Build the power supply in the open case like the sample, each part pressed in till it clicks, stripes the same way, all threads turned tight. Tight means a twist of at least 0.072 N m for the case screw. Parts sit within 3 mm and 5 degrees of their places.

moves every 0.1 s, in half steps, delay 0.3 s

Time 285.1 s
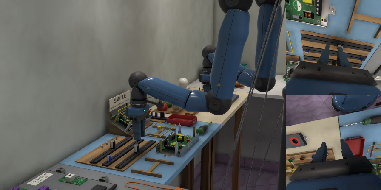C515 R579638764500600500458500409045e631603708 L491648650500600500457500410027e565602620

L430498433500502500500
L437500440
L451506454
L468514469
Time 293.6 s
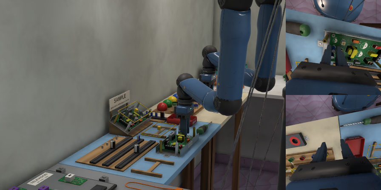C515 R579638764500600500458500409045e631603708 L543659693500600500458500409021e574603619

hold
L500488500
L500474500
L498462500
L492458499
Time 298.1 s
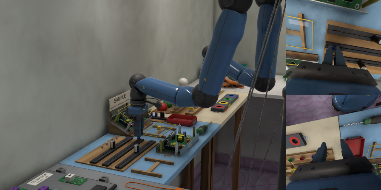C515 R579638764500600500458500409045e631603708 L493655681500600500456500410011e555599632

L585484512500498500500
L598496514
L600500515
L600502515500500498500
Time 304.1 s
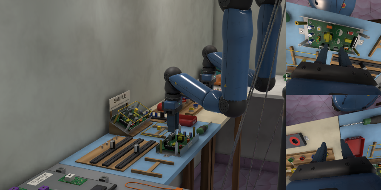C515 R579638764500600500458500409045e631603708 L527648674501600500458501409036e577603614

L419498441
L421498443
L428498448
L440500456
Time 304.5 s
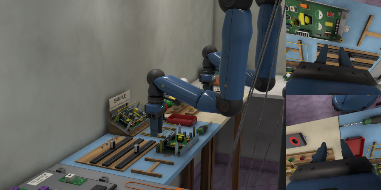C515 R579638764500600500458500409045e631603708 L509648660501600500457500410036e575603616

L456504469
L472508480
L486514490
L495516495500500502500
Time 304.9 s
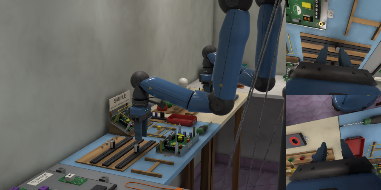C515 R579638764500600500458500409045e631603708 L494648650501600500457500410036e567602619

L500510498
hold
hold
L500500500
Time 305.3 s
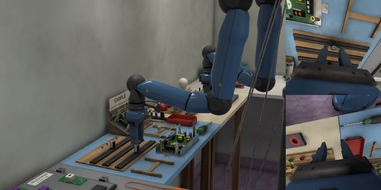C515 R579638764500600500458500409045e631603708 L492651647500600500457500410036e566602619

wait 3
L498510500
L498522498
L498526498
L500524500
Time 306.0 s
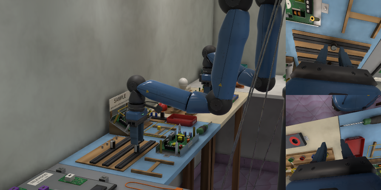C515 R579638764500600500458500409045e631603708 L491651647500600500457500410036e566602619

L500514500
hold
hold
L502500500500502500464
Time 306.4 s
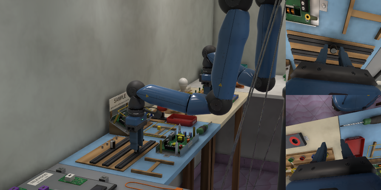C515 R579638764500600500458500409045e631603708 L491657647500600500457500410036e566602619

hold
hold
hold
hold
hold
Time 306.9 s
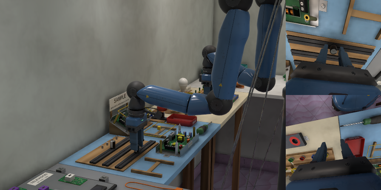C515 R579638764500600500458500409045e631603708 L491657647500600500456500410036e566602619

hold
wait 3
L500486500
L500472500
L502450502
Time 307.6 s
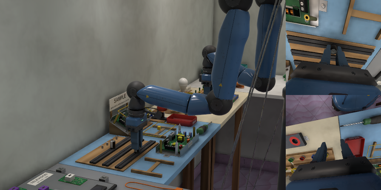C515 R579638764500600500458500409045e631603708 L491657647500600500456500410020e566602619

L509436507
L532448521
L557468535
L575486544500498498500
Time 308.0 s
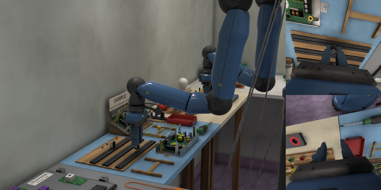C515 R579638764500600500458500409045e631603708 L491651647500600500456500410020e566602619

L584496550
L588500552
L586502550502498500500
L582504549
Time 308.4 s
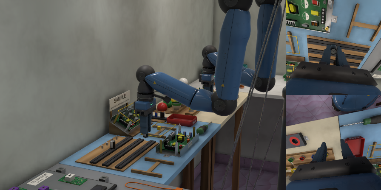C515 R579638764500600500458500409045e631603708 L502642654500600499457499410020e571603618

L575510546
L557534535
L534554521
L516548509
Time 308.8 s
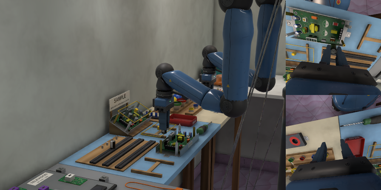C515 R579638764500600500458500409045e631603708 L521643666499600500458499409020e578603613

L505532503
L500516500
hold
hold
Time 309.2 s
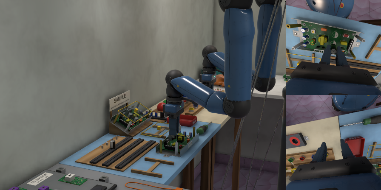C515 R579638764500600500458500409045e631603708 L530652671500600500458500409020e580603610

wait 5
L500500500
hold
hold
L500508500
L500516498
L500514498
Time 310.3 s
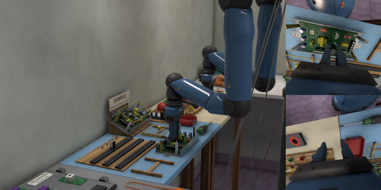C515 R579638764500600500458500409045e631603708 L530654671500600500458500409020e581603610

L500510500
L500508500
hold
L500506500
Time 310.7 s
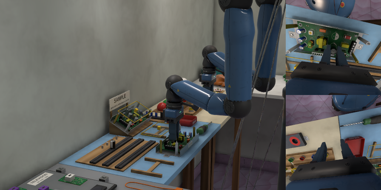C515 R579638764500600500458500409045e631603708 L530656671500600500458500409020e581602610

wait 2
L500510500
L500514500
L500516498
L500516498
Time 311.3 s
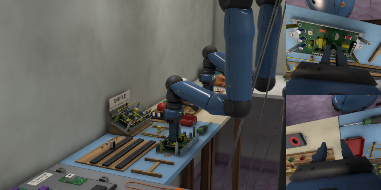C515 R579638764500600500458500409045e631603708 L530656671500600500458500409020e581603610

hold
hold
L500512498
L500508498
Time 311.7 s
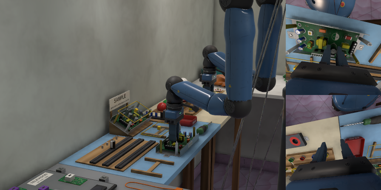C515 R579638764500600500458500409045e631603708 L530657671500600500458500409020e581602610

L500504500
L500502500500500500510
L500500500500500500504
hold
hold
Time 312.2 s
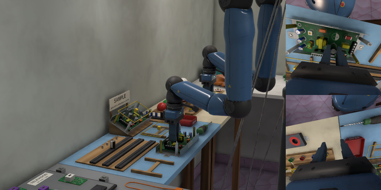C515 R579638764500600500458500409045e631603708 L530657671500600500458500409020e581603610

hold
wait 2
L500488500
L498474500
L494466499
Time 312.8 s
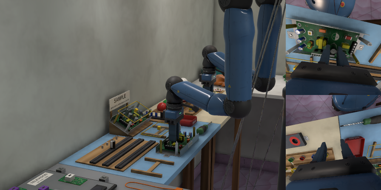C515 R579638764500600500458500409045e631603708 L530657671500600500458500409024e581603609

L487464496500500500512
L470474493
L450488492
L429496488
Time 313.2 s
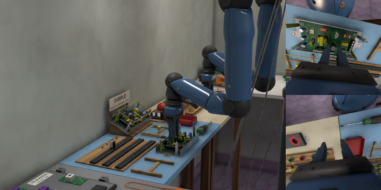C515 R579638764500600500458500409045e631603708 L529652671500600500458500409024e580603610

L412498485
L404498482
L400498483
L400496483
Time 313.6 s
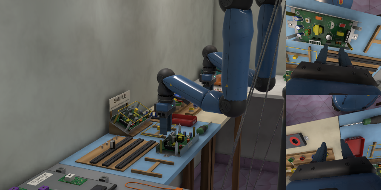C515 R579638764500600500458500409045e631603708 L519649669500600501458500409036e576603615

L399496481498502500500
L399498481
L402498483
L412496485
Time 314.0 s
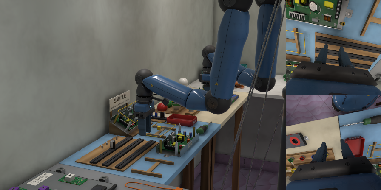C515 R579638764500600500458500409045e631603708 L497648665500600501458501409036e564602623

L427498486
L448502491
L466506494500500502500
L483512497
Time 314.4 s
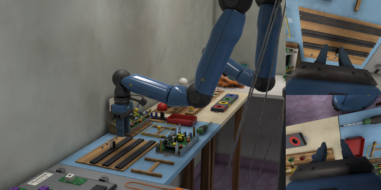C515 R579638764500600500458500409045e631603708 L475648661501600500457500410036e547597628

L494516499
L498512500
hold
hold
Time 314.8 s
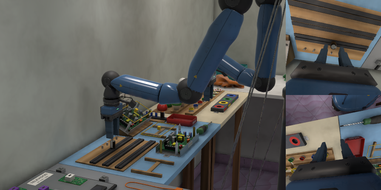C515 R579638764500600500458500409045e631603708 L467650659500600500457500410036e541594630

hold
hold
L502510500
L502520500
L500526500
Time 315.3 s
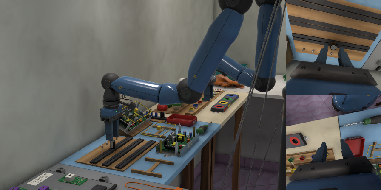C515 R579638764500600500458500409045e631603708 L466651659500600500457500410036e540594630

L500524500
L500514500
hold
hold
